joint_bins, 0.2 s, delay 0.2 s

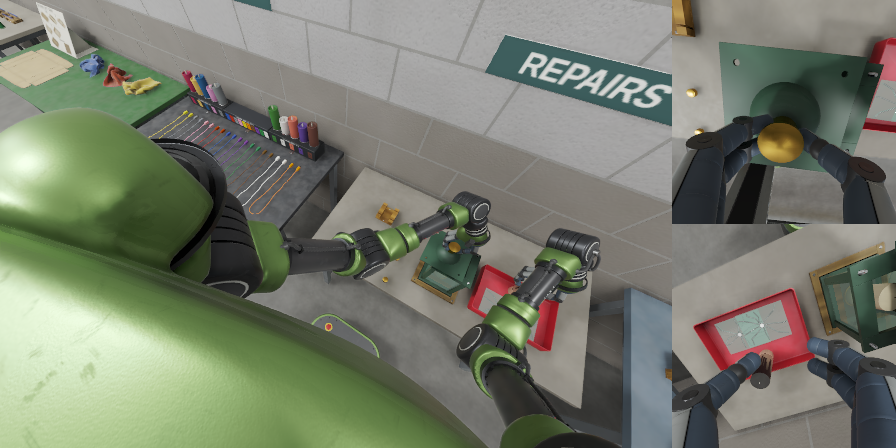R joints 13 23 85 -41 -104 -99, 571 -403 281, 0 1 -100, 26 97 1, 46, tips 0 -32 146, 12 31 146, -12 31 146. L joints -32 36 59 32 -75 119, 589 -158 256, 0 4 -100, 1 -100 -4, 21, tips 0 19 144, 12 -19 146, -12 -20 146. Torso joints 831. Base. Camera 91 33 1018, 40 26 -88, 54 -84 0

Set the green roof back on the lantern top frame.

128 128 128 128 128 128 91 128 128 128 128 128 128 128 128 128 120 139 109 123 140 134 14 128 128 128 128 128 128 128 128 128 128 128 128 128
